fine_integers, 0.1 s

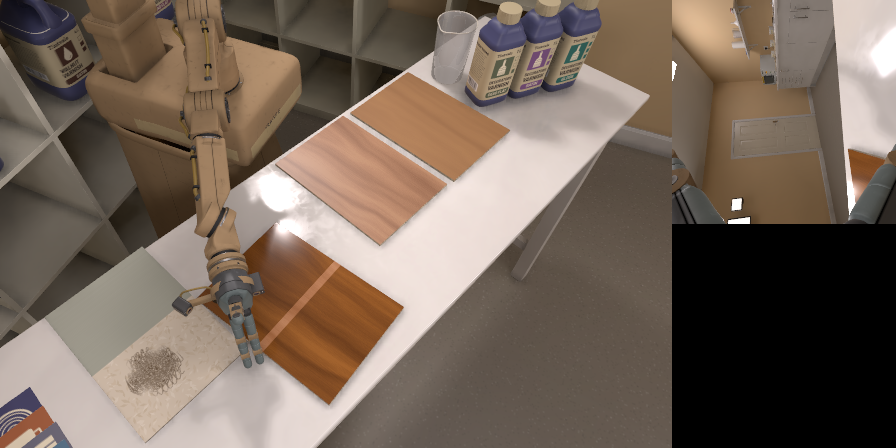R 453 -528 977, 68 -73 -9, -6 6 -100, 106, tips 0 -93 100, 10 93 101, -10 93 101. Camera 669 -721 1650, -24 54 -81, 91 41 0
45288,-52833,97722,-7416,18720,-17110,10590,0,-9324,9961,967,9336,10097,-967,9342,10090

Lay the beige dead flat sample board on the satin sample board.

45161,-52663,96610,-7419,18880,-16935,10590,0,-9369,9990,967,9350,10177,-967,9366,10161
